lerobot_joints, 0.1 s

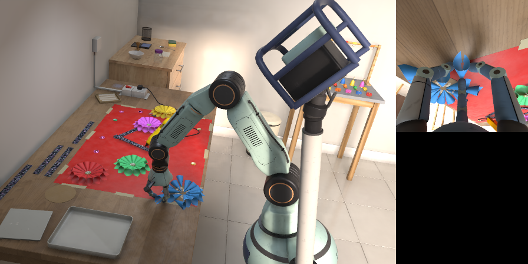R joints 10 23 115 -18 34 55, 391 -130 770, -6 -20 -98, 64 -76 11, 32, tips 0 -24 148, 19 11 146, -23 14 147. Torso joints 158. Base. Camera 218 1137 1722, 4 -89 -45, -99 -11 13
{"j1.pos": 10.5, "j2.pos": 23.0, "j3.pos": 114.9, "j4.pos": -18.0, "j5.pos": 33.9, "j6.pos": 55.5, "grip.pos": 23, "thumb_x.pos": 0.0, "thumb_y.pos": -23.9, "thumb_z.pos": 147.8, "index_x.pos": 18.5, "index_y.pos": 11.3, "index_z.pos": 145.9, "middle_x.pos": -23.4, "middle_y.pos": 13.6, "middle_z.pos": 146.8, "t1.pos": 157.7, "forward.pos": 0.0, "left.pos": 0.0, "turn_left.pos": 0.0}

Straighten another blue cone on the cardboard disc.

{"j1.pos": 9.8, "j2.pos": 23.0, "j3.pos": 114.6, "j4.pos": -18.1, "j5.pos": 34.3, "j6.pos": 56.1, "grip.pos": 21, "thumb_x.pos": 0.0, "thumb_y.pos": -21.7, "thumb_z.pos": 147.3, "index_x.pos": 17.0, "index_y.pos": 9.0, "index_z.pos": 145.0, "middle_x.pos": -23.3, "middle_y.pos": 13.5, "middle_z.pos": 146.8, "t1.pos": 157.7, "forward.pos": 0.0, "left.pos": 0.0, "turn_left.pos": 0.0}
